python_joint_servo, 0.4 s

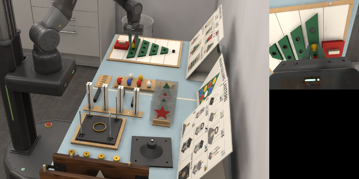R joints -47 45 88 0 47 137, 452 321 48, 0 0 -100, -100 0 0, 23. Torso joints 433. Base. Camera 760 -1529 1041, -13 81 -57, 98 17 2
arm.servo_j([-0.817, 0.785, 1.530, -0.005, 0.822, 2.396])
arm.gripper.move(0.023)
torso.move(0.433)
base.move(0.000, 0.000, 0.000)

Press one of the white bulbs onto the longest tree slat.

arm.servo_j([-0.817, 0.775, 1.525, -0.006, 0.838, 2.397])
arm.gripper.move(0.038)
